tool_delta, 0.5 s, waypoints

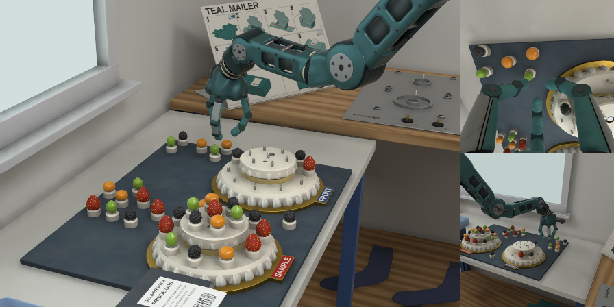R -10 588 1485, -7 99 9, 59 11 -80, 34, tips 0 -25 152, 22 13 152, -22 13 152. Base. Camera 684, 0 40 92, 100 -1 0

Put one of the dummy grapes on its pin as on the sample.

R493478518501500500499t500500500i498499500m500500500 B499500500
